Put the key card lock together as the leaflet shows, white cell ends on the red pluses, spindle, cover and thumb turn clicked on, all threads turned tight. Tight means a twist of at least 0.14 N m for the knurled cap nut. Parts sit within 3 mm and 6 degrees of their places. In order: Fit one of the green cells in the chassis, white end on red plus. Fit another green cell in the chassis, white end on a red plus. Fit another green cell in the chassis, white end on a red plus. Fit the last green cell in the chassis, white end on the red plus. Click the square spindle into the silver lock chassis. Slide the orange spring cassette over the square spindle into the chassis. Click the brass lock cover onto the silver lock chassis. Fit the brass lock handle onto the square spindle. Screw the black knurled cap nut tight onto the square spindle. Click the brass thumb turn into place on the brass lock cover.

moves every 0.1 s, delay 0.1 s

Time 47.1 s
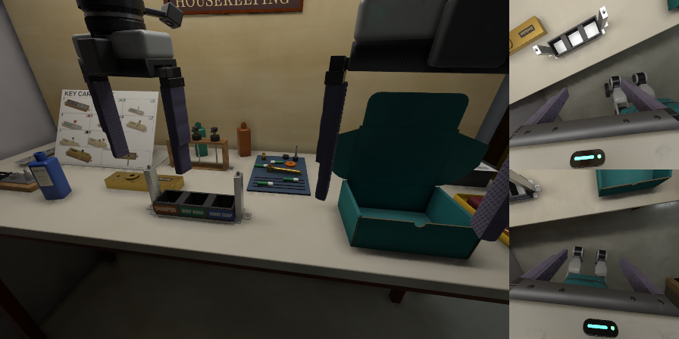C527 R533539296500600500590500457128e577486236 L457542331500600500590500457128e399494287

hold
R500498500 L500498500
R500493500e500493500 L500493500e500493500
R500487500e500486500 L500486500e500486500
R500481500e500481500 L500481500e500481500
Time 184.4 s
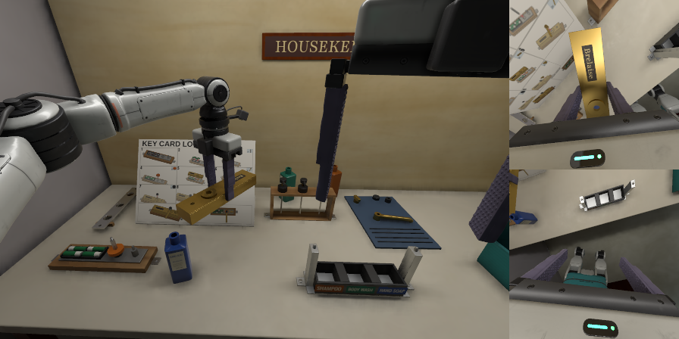C527 R534539296500600500590500457128e578486237 L474587378500600501580500440058e422528323

L465491503500473500500e481497493
L465494503500473500500
L465497502500473500500
L464499501499473500500
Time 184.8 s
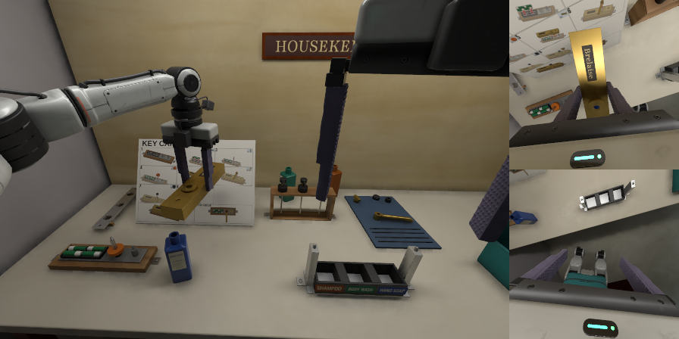C527 R534539296500600500590500457128e578486237 L458583379500600501598500478058e413527319

L464502501499473500500
L465504501500474501500
L465506501500474501500
L464507501500473500500e482503489
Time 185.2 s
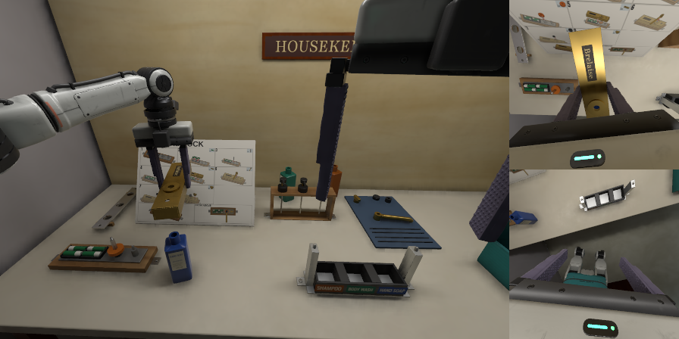C527 R534539296500600500590500457128e578486237 L443584380500600500598500519058e405529316

L464509501500473500500
L465511500500473500500
L465513500500473500500
L464514501500473500500
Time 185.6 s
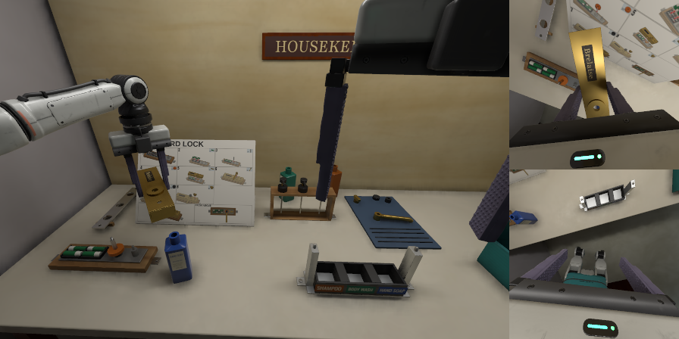C527 R534539296500600500590500457128e578486237 L427588380500600500582500557058e397531312

L464516501500473500500
L465517500500473501500
L465517500500473501500
L465518501500474500500
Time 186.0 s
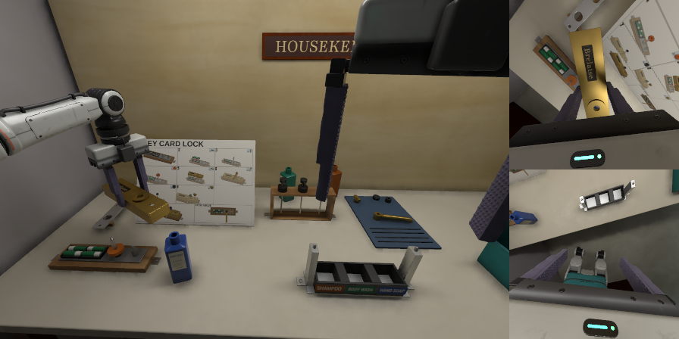C527 R534539296500600500590500457128e578486237 L411595380500600500552500586058e392536308

L465519502501475500500
L468518501501476500500e494504496
L476516501500482500500
L485512501500488500500
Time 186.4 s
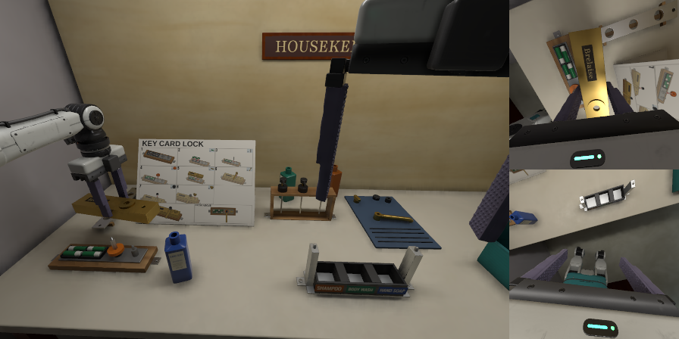C527 R534539296500600500590500457128e578486237 L396604381500600500515500599058e388539306

L493507501500494501500
hold
hold
hold
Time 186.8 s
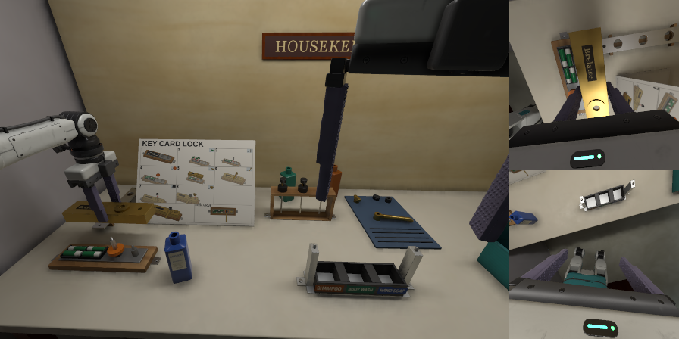C527 R534539296500600500590500457128e578486237 L392607381499600500504500600058e388540306

hold
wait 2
L500500489
L500501477500500499500
L499502470
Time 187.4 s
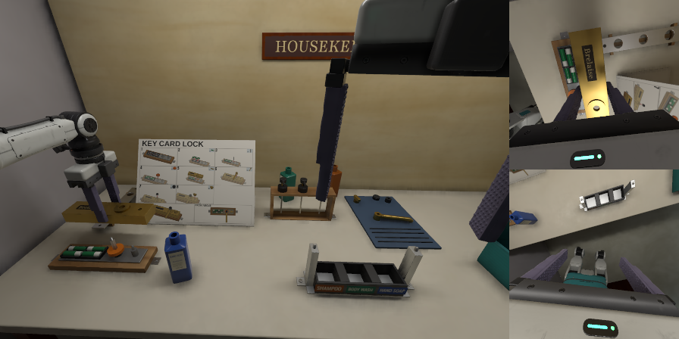C527 R534539296500600500590500457128e578486236 L392607379499600500504500600058e387540304

L499502468
L499505470
L500509474
L500515484
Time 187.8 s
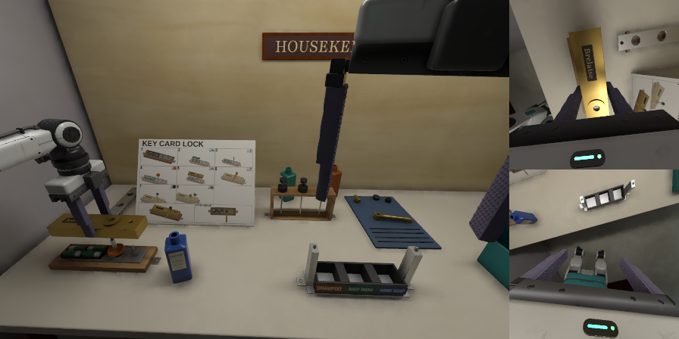C527 R534539296500600500590500457128e578486237 L392609367500600501504499600058e377546293

L500519494
L500518499
L500515500500500499500
L500513500
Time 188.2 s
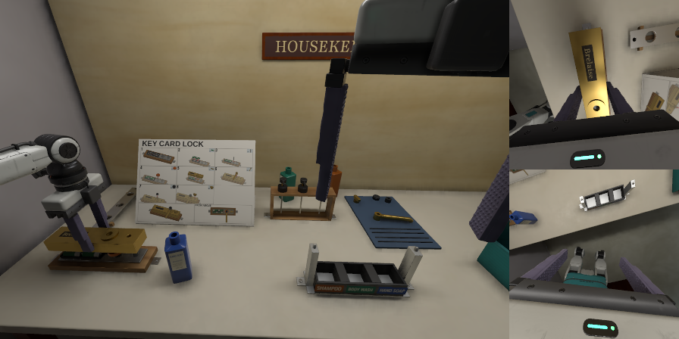C527 R534539296500600500590500457128e578486237 L391616362500600500504500600058e374548289

L499513500
L500513500
L500512500
L500512500
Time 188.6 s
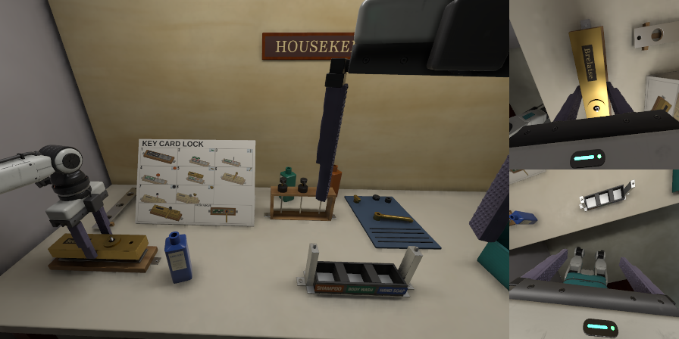C527 R534539296500600500590500457128e578486237 L391622362501600500504500600058e375548289

L500512500
L500513500
L500513499
L500518499
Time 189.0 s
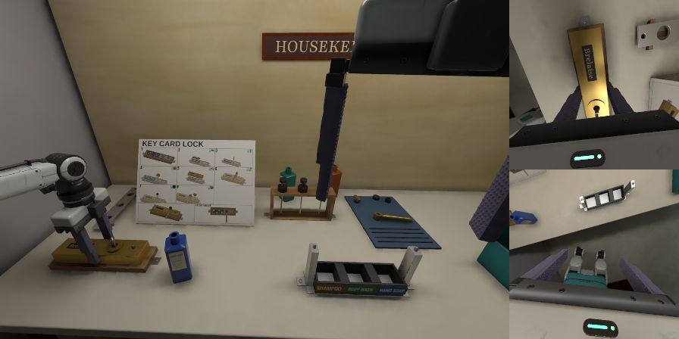C527 R534539296500600500590500457128e578486237 L391627363501600500504500600058e375548291

L500522499
L500522499
hold
hold
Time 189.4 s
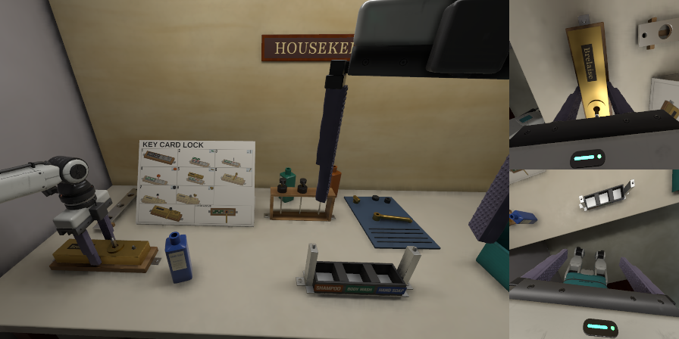C527 R534539296500600500590500457128e577487238 L391628364501600500504500600058e375548292

L499518499
hold
hold
L499511499
L499504499
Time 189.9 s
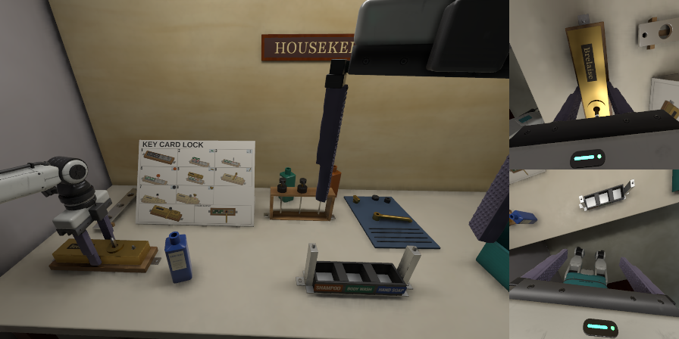C527 R534539296500600500590500457128e577487238 L391628364501600500504500600058e375548292

L500500499
L500497499
hold
L500496500
hold
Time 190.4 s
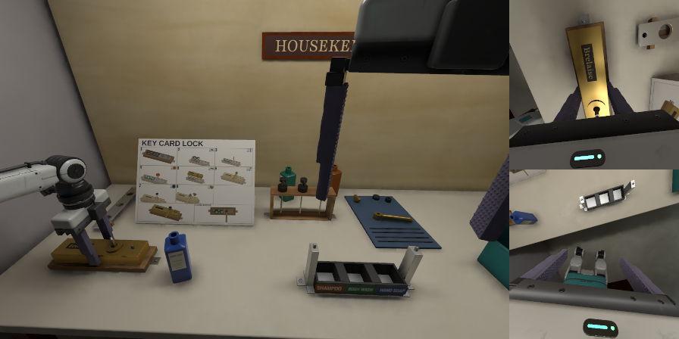C527 R534539296500600500590500457128e578486236 L392628362501600500504500600058e375549289

hold
L500498499
L500499499500500500512
hold
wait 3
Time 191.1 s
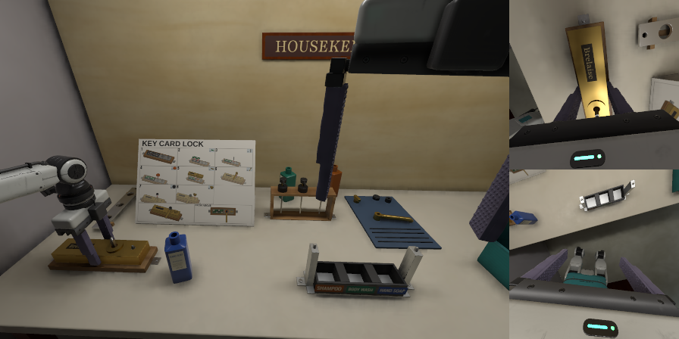C527 R534539296500600500590500457128e578486236 L392628362501600500504500600066e375549290

L500500500
L500499501
L500491500
L500482500
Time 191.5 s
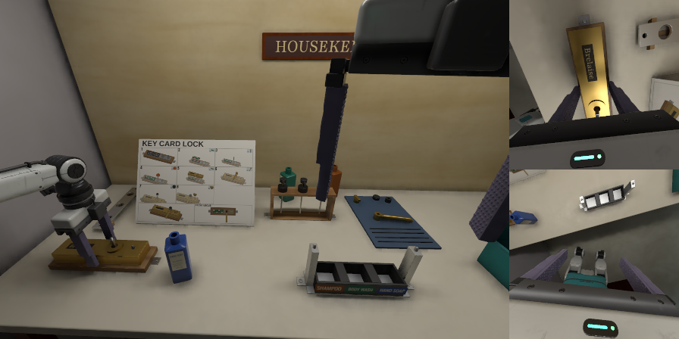C527 R534539296500600500590500457128e578486237 L391627362501600500504500600070e375548290

L500481500
L500484500
L500491500
hold
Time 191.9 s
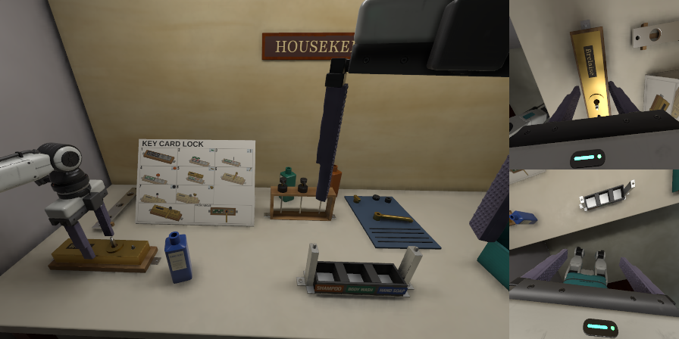C527 R534539296500600500590500457128e578486237 L391620362501600501504499600070e374548289

hold
L500500500500500500460
hold
hold
hold
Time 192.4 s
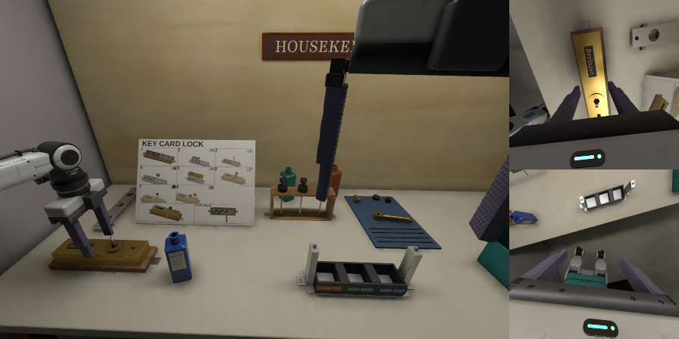C527 R534539296500600500590500457128e578486237 L392619362501600500504499600057e374548289

hold
hold
hold
L500504500
L500508500
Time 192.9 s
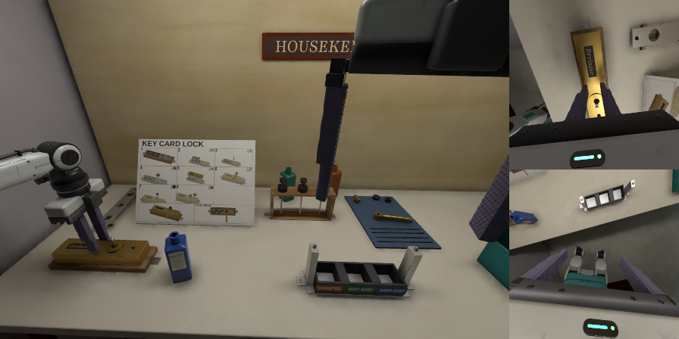C527 R534539296500600500590500457128e578486237 L392619362501600501504499600030e374548289

L500510500
L500510500
L499512500
L499515500
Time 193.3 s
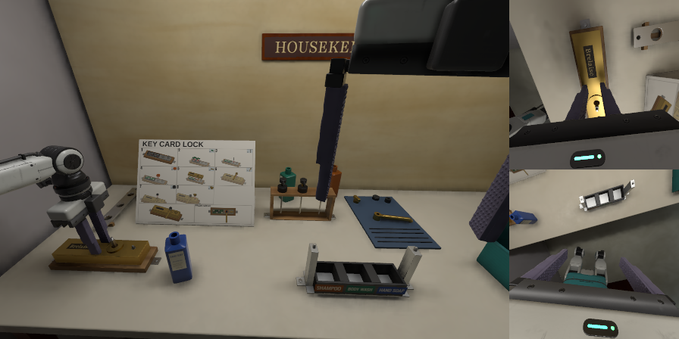C527 R534539296500600500590500457128e577486237 L391622363500600501504499600030e374548290

L499516500
hold
hold
L499505500
L500493500
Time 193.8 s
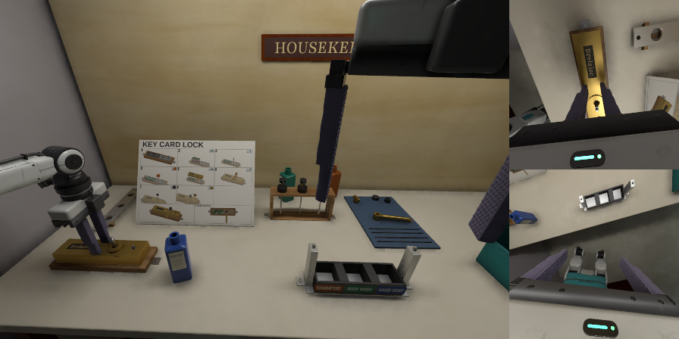C527 R534539296500600500590500457128e577486238 L391622363500600500504500600030e374548291

L501477500
L505464499501499500504
L517460498500498501500
L530461498499497501500
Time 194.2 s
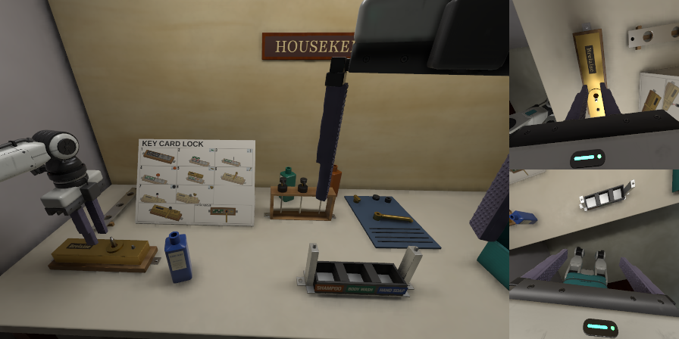C527 R534539296500600500590500457128e578486237 L393611362500600501503499600030e374548289

L540466498499496500500
L545470497500496500500
L547473496500496500500
L547475496500496500500
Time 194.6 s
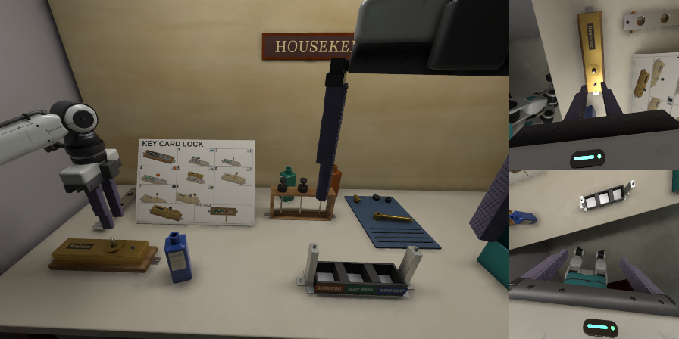C527 R534539296500600500590500457128e578486237 L411596361499600501497499600034e378545294

L546478496499496500500e516483518
L543480497499496499500e516484517
L533484498500496499500e513489513
L521491498
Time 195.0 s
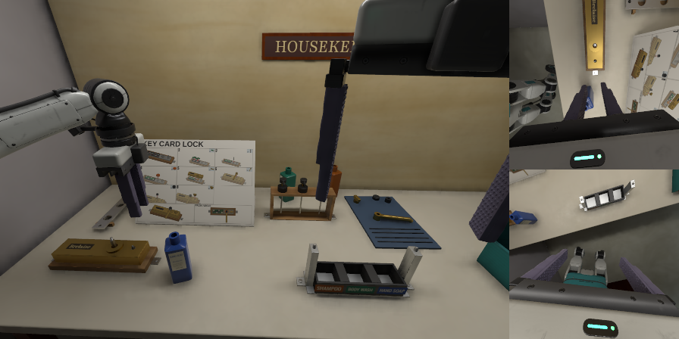C527 R534539296500600500590500457128e577486237 L430587359500600500491500600034e384538302

L510495499
L504498500
hold
hold
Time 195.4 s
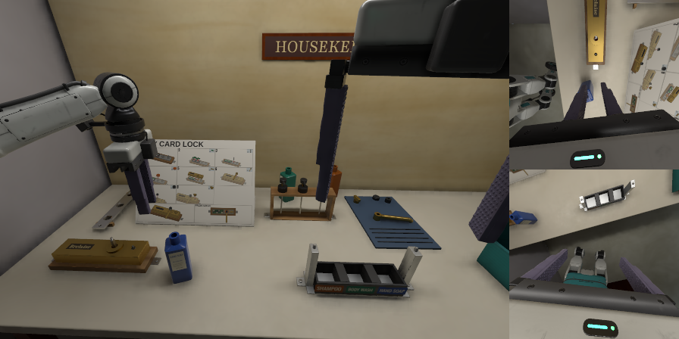C527 R534539296500600500590500457128e578486237 L434585359500600500490500599034e387537304

L499501500
hold
L499501500
L499501500
hold
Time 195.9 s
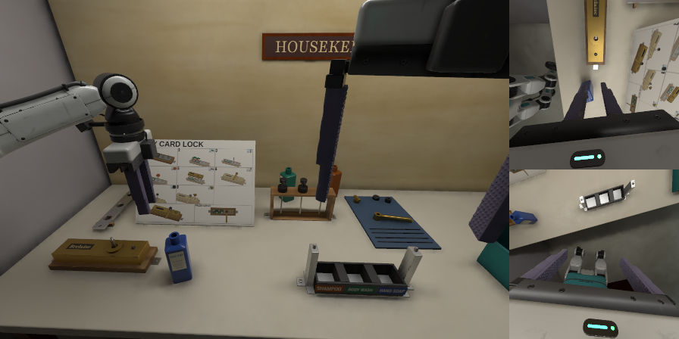C527 R534539296500600500590500457128e578486237 L434585359500600500490500599034e387537304

hold
hold
B502500497
B508500488
B516500475
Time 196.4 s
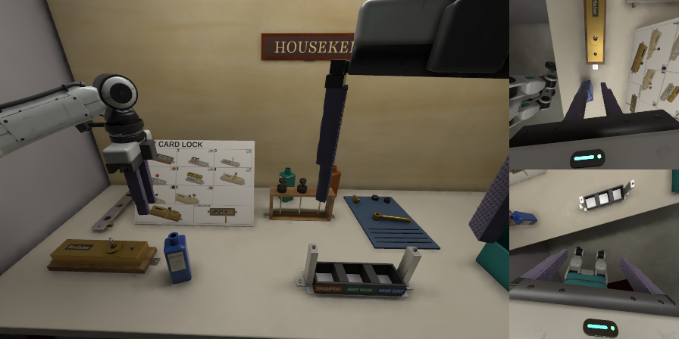C527 R534539296500600500590500457128e578487237 L434585359500600500490500599034e386537303

L502501502 B525499461
R502501501 B532498450
L502500501 B538498441
R502500500 B542498433
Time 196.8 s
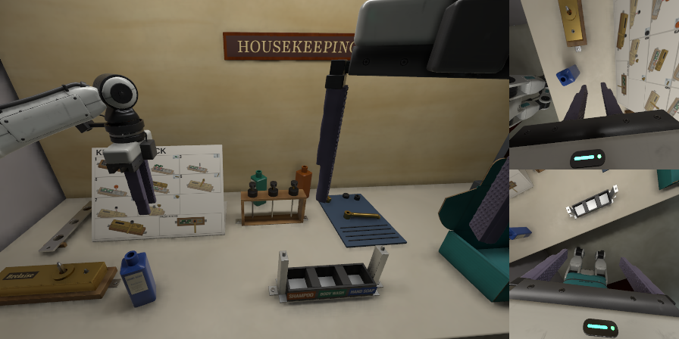C527 R534539296500600500590500457128e577486237 L434585359500600500490500600034e384537300

L501500501 B545497428
B546497426
B546497427
B545497429
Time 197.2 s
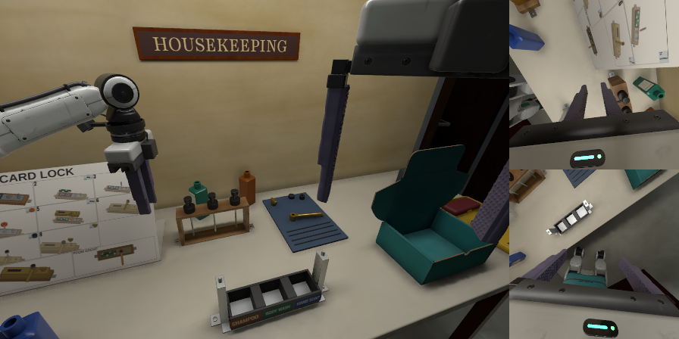C527 R534539296500600500590500457128e576486236 L434585359500600500490500600034e383537299

B541497434
B537497441
B531498451
B524499462
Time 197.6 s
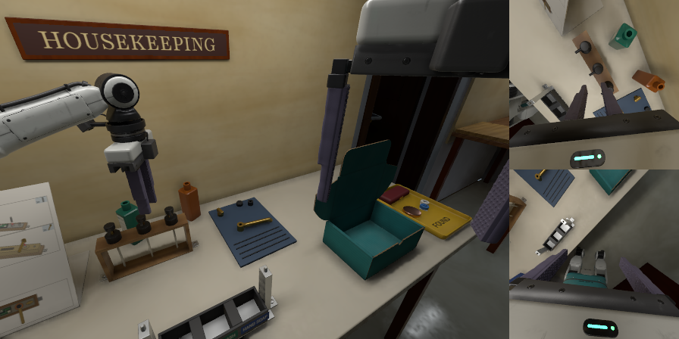C527 R534539296500600500590500457128e577486236 L434585359500600500490500600034e384537300

B515500474
R498500499 L498499498 B507500488
L497499498
hold
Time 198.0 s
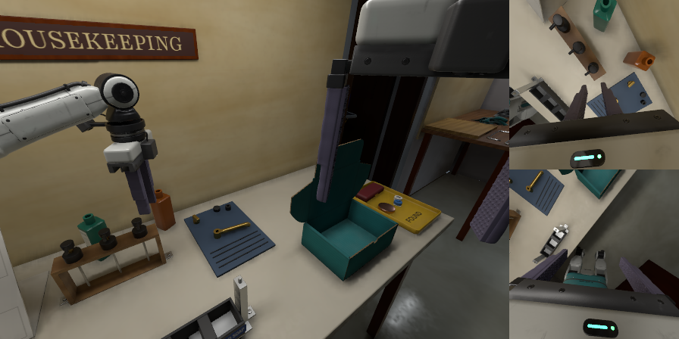C527 R534540296500600500590500457128e578486236 L434585359500600500490500599034e387537304

hold
R500500501
L501500500
hold
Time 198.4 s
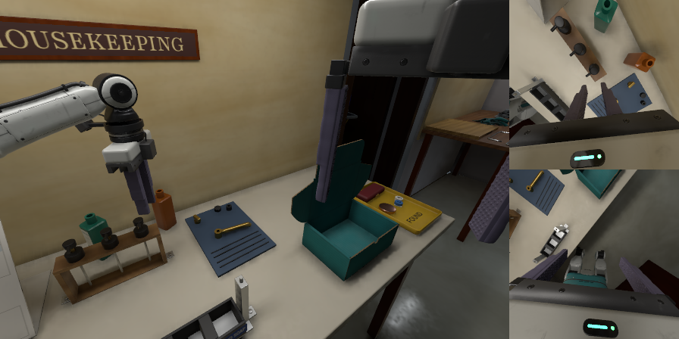C527 R534539296500600500590500457128e578486237 L434585359500600500490500599034e386537304

hold
L507506505500499500500
L516513511500498500500
L524520517500498501500
L530524521500497501500
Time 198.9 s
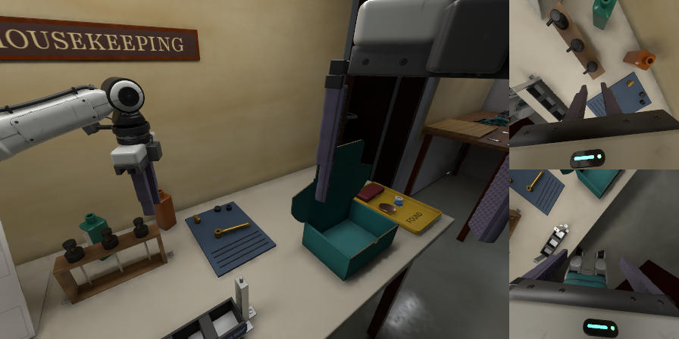C527 R534539296500600500590500457128e578487237 L437588361500600500489500599034e389537306

L533526523500496500500
L534527524500496500500
L534527524500497500500
L533527523501497500500e534504519
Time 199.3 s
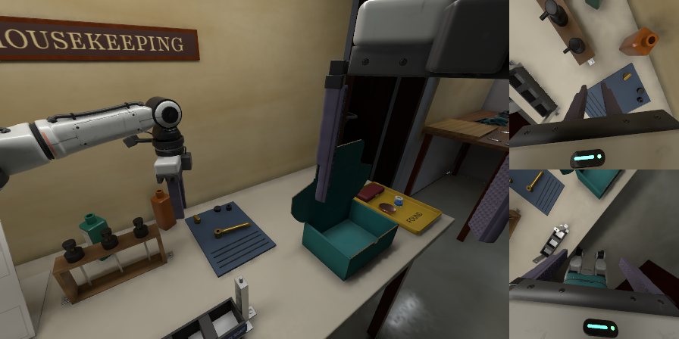C527 R534539296500600500590500457128e578486237 L451599371499600499483501599034e402537316

L531527522501497500500e535504517
L528527520501497500500
L523528517501497500500
L518528513501498500500
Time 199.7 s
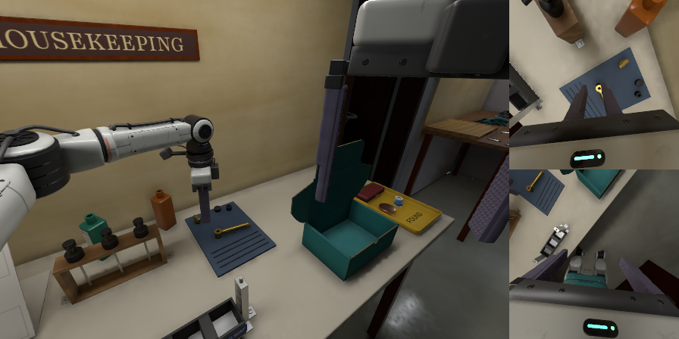C527 R534540296500600500590500457128e578486237 L464611380498600499479501598034e417539324

L511524508500499500500
L505518504
L502509502
L501502501501500500500
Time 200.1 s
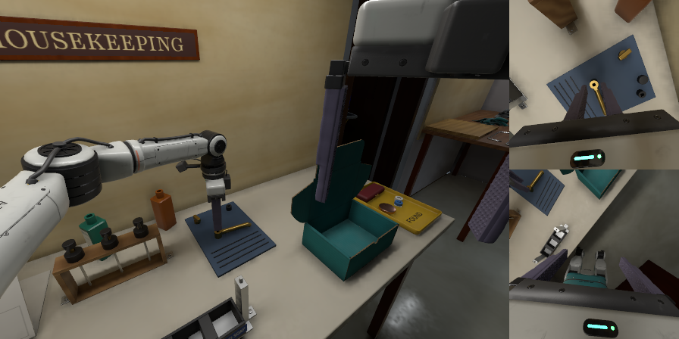C527 R534540296500600500590500457128e578486237 L470622384498600498477501597034e426545326

L500500500
hold
hold
hold
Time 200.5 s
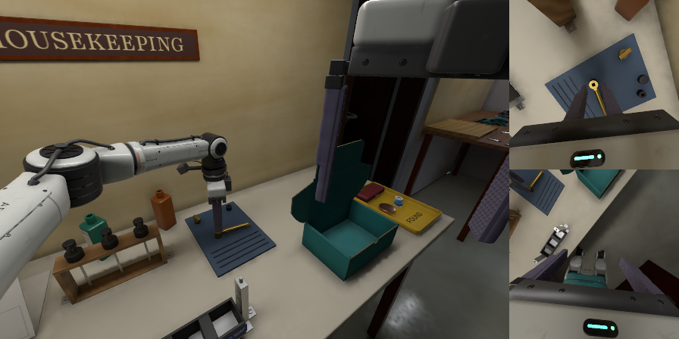C527 R534540296500600500590500457128e578487237 L470622384498600499477501597034e426545326

hold
hold
hold
L500499500
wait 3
L499506499
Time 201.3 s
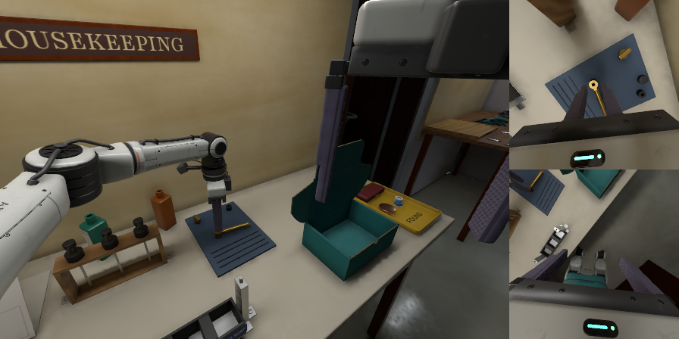C527 R534540296500600500590500457128e578487237 L470622384498600499477500597034e425545326

L499513498
L499517498
L499516499
L500514500
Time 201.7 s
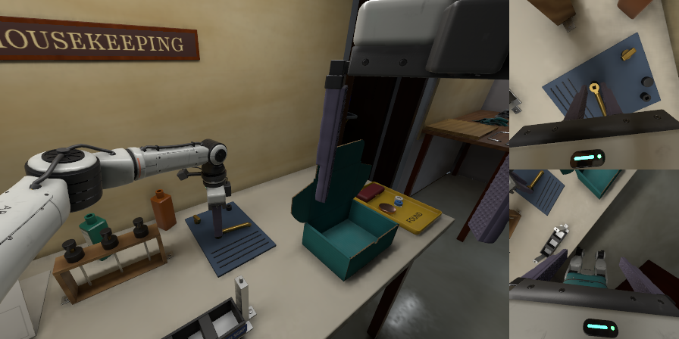C527 R534540296500600500590500457128e578487237 L470627384498600499477501597034e425547326

L500512500500500500481
hold
L500502500
hold
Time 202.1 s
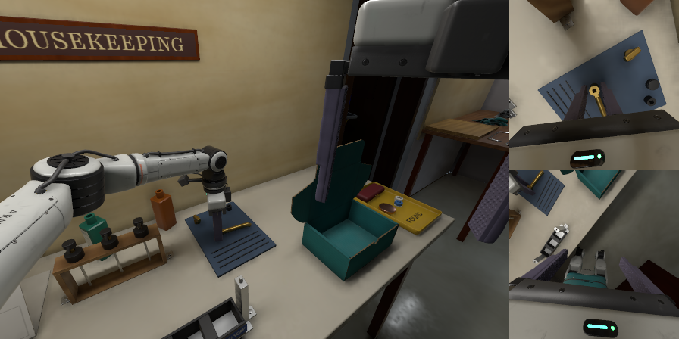C527 R534540296500600500590500457128e578487237 L470631384498600499477501597034e425549326

hold
hold
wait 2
L500498500
L500489500
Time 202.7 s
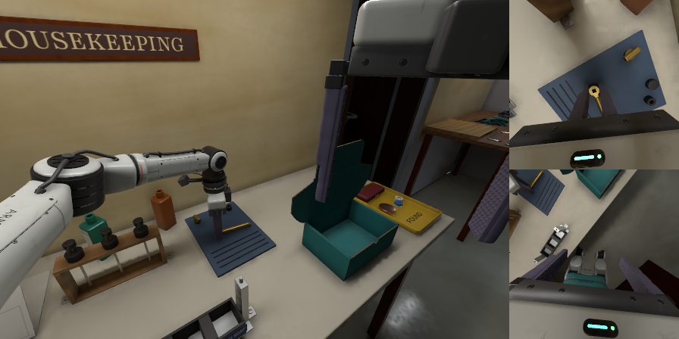C527 R534540296500600500590500457128e578487237 L470631384498600499477501597023e425549326

L500476500501501499500e495486499
L498462499501503499500e492480498
L495452497500504499500e489479496
L491449495499508499500e488479495
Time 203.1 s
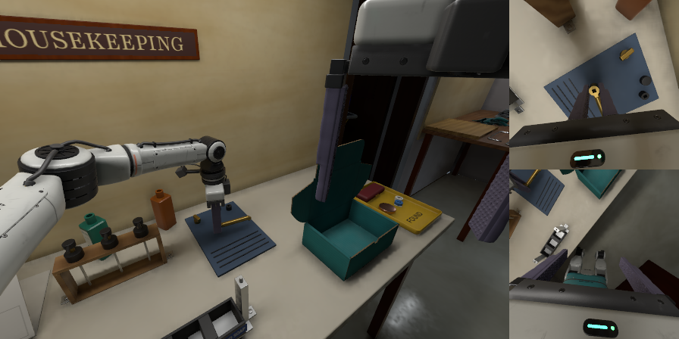C527 R534539296500600500590500457128e578486237 L469622383498600500479500598023e423544326

L487451492500512500500
L481456489500517500500
L476461487500522499500
L473469486499524499500
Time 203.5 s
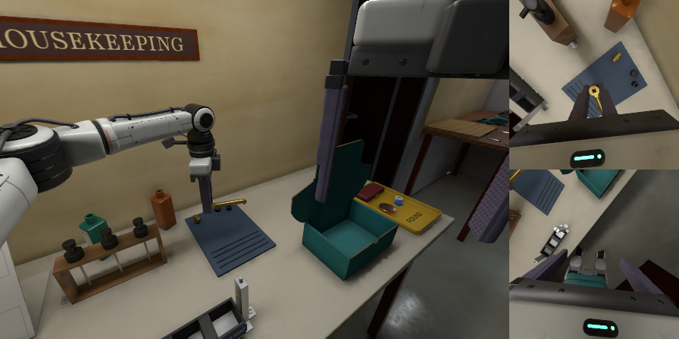C527 R534540296500600500590500457128e578487237 L464601380499600501497499600023e416536323

L472477485499525500500
L472484485499525501500
L472489486500525500500
L472492486500525500500e476501485
